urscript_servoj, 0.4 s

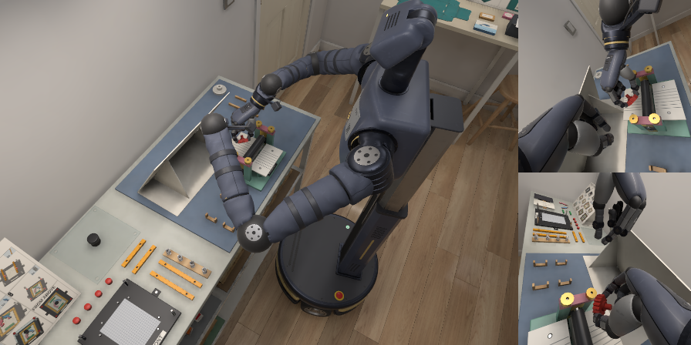R joints 46 34 -58 119 44 -67 41, 470 -7 191, -6 25 -97, 84 54 9, 17, tips 15 25 124, 15 69 125, 6 45 63, -10 43 56, -22 42 51. L joints 66 41 -58 104 86 -73 -17, 510 92 269, 0 0 -100, -29 96 0, 0, tips 15 -38 124, 17 -56 126, 6 -44 74, -10 -40 66, -22 -39 59. Torso joints 827. Base. Camera 235 812 1194, 11 -56 -82, -97 -25 4
servoj([0.7981, 0.5909, -1.0131, 2.0718, 0.7680, -1.1777, 0.7156]) # right
rq_move(211) # right
set_thumb([0.015, 0.025, 0.124]) # right
set_index([0.015, 0.069, 0.125]) # right
set_middle([0.006, 0.045, 0.063]) # right
set_ring([-0.010, 0.043, 0.056]) # right
set_little([-0.022, 0.042, 0.051]) # right
servoj([1.1474, 0.7156, -1.0150, 1.8228, 1.5004, -1.2813, -0.2997]) # left
rq_move(255) # left
set_thumb([0.015, -0.038, 0.124]) # left
set_index([0.017, -0.056, 0.126]) # left
set_middle([0.006, -0.044, 0.074]) # left
set_ring([-0.010, -0.040, 0.066]) # left
set_little([-0.022, -0.039, 0.059]) # left
set_torso([0.827])
set_base([0.000, 0.000, 0.0000])

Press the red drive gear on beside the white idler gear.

servoj([0.5994, 0.8546, -0.8600, 2.2326, 0.8218, -1.0114, 0.9160]) # right
rq_move(250) # right
set_thumb([0.021, 0.069, 0.104]) # right
set_index([0.023, 0.028, 0.104]) # right
set_little([-0.021, 0.041, 0.052]) # right
servoj([1.0397, 0.6458, -1.0817, 1.8075, 1.5136, -1.2435, -0.5518]) # left
rq_move(254) # left
set_thumb([0.015, -0.038, 0.125]) # left
set_index([0.016, -0.056, 0.126]) # left
set_ring([-0.010, -0.040, 0.067]) # left
set_little([-0.021, -0.039, 0.059]) # left
set_base([0.000, 0.000, -0.0003])
